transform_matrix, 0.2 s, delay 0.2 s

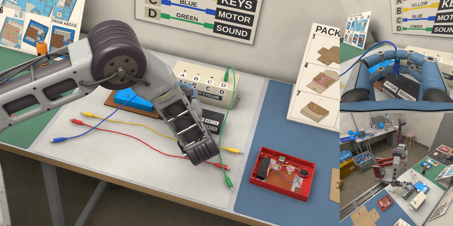R 479 -638 106, 99 -12 -3, -12 -99 0, 0, tips 19 -7 131, 18 6 131, -18 12 130, -18 -12 130. Base. Camera -468 -190 945, 68 -31 -67, -37 -93 6
matrix: 0.028 -0.119 0.992 0.479 0.000 -0.993 -0.119 -0.638 1.000 0.003 -0.028 0.106; gripper: 0.000; thumb: 0.019 -0.007 0.131; index: 0.018 0.006 0.131; middle: -0.018 0.012 0.130; ring: -0.018 -0.012 0.130
base: 0.000 0.000 0.000

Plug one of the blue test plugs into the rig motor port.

matrix: -0.002 -0.124 0.992 0.492 -0.002 -0.992 -0.124 -0.639 1.000 -0.003 0.002 0.096; gripper: 0.001; thumb: 0.019 -0.002 0.128; index: 0.018 -0.003 0.126; middle: -0.018 0.005 0.126; ring: -0.018 -0.004 0.126
